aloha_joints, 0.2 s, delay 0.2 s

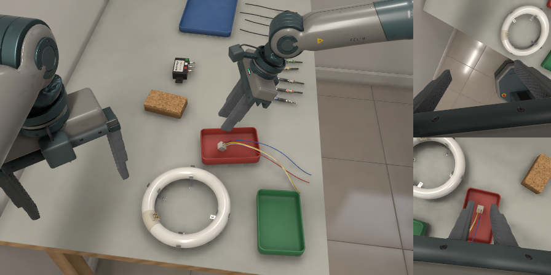R joints 101 17 -113 76 -67 50 -18, 747 7 123, 16 39 -91, 93 -38 0, 33. L joints 121 52 -106 93 109 -98 40, 602 367 314, 0 0 -100, 0 -100 0, 128. Torso joints 658. Camera 254 350 818, 53 -31 -79, -50 -87 1
[2.115, 0.900, -1.841, 1.619, 1.909, -1.715, 0.701, 1.00, 1.771, 0.305, -1.972, 1.319, -1.161, 0.876, -0.309, 0.26, 0.658]

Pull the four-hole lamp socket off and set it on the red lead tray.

[2.115, 0.900, -1.841, 1.619, 1.909, -1.715, 0.701, 1.00, 1.783, 0.306, -1.962, 1.316, -1.151, 0.896, -0.311, 0.26, 0.658]
